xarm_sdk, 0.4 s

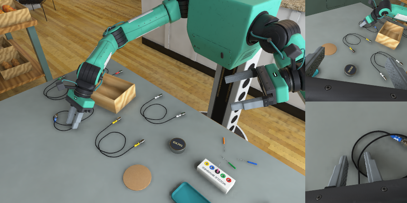R 809 -75 19, 56 9 -82, 18 -98 1, 30. L 464 346 268, 66 -65 -37, -70 -71 0, 110. Camera 922 599 640, -46 -61 -65, -80 60 -1
right.set_servo_cartesian([808.8, -75.0, 18.5, 179.5, -34.6, 10.4])
right.set_gripper_position(231)
left.set_servo_cartesian([463.5, 345.9, 268.5, -179.3, -68.1, -45.2])
left.set_gripper_position(850)

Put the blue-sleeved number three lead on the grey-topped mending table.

right.set_servo_cartesian([801.4, -76.9, 58.5, 179.4, -34.5, 10.5])
right.set_gripper_position(262)
left.set_servo_cartesian([463.5, 345.7, 268.6, -179.1, -68.1, -45.4])
